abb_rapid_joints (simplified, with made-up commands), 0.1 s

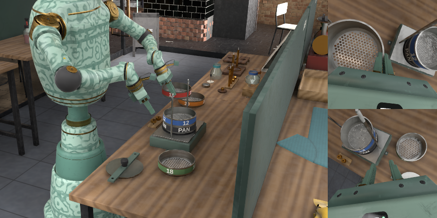R joints 66 40 -89 117 64 -72 -115, 434 -77 216, 38 33 -86, 63 -77 -2, 38. L joints 29 57 -59 124 48 -90 -80, 407 274 165, 50 8 -86, 16 -99 0, 4. Torso joints 430. Base. Camera 1080 -1500 888, -35 85 -39, 92 39 2
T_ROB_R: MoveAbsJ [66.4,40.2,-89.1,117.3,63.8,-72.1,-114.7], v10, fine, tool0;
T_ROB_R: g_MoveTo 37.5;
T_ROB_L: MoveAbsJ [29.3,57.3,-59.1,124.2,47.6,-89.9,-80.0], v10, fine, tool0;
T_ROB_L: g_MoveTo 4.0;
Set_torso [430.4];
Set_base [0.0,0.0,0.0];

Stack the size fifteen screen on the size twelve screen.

T_ROB_L: MoveAbsJ [35.2,54.3,-57.2,129.8,58.9,-104.0,-75.0], v400, fine, tool0;
T_ROB_L: g_MoveTo 0.0;
Set_base [0.0,0.1,0.0];
